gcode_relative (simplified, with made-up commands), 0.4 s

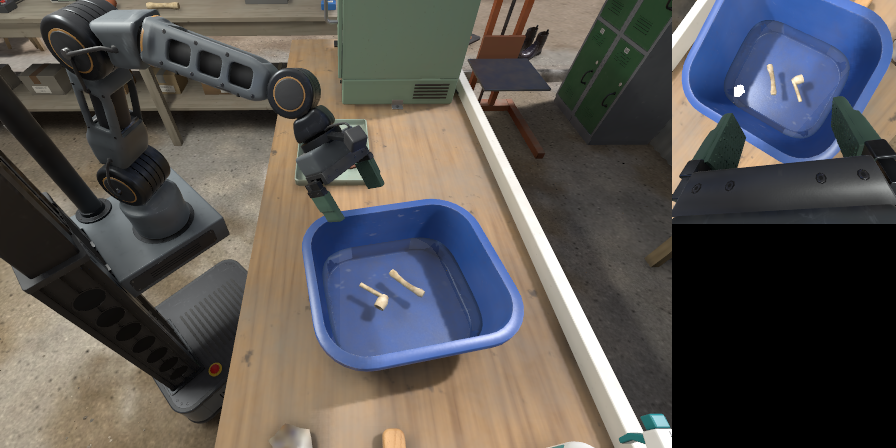R 275 -487 266, 3 -65 -76, -100 -5 -1, 94. Camera -27 -747 677, 45 45 -77, 71 -71 -1

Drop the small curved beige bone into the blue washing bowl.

M2
